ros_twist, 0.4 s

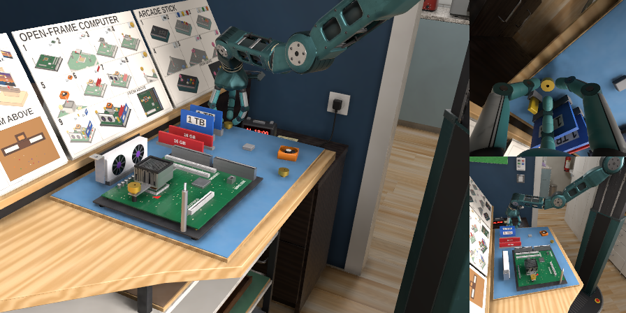R 388 -462 44, 0 1 -100, 17 99 1, 31, tips 0 -24 152, 21 12 152, -21 12 152. Base. Camera 478 946 563, -8 -91 -41, -100 5 7

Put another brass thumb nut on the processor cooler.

twist: {linear: {x: -0.001, y: 0.000, z: -0.028}, angular: {x: 0.00, y: 0.00, z: 0.00}}
gripper: {position: 0.031}
thumb: {thumb_x: 0.000, thumb_y: 0.000, thumb_z: 0.000}
index: {index_x: 0.000, index_y: 0.000, index_z: 0.000}
middle: {middle_x: 0.000, middle_y: 0.000, middle_z: 0.000}
cmd_vel: {linear: {x: 0.000, y: 0.000}, angular: {z: 0.000}}
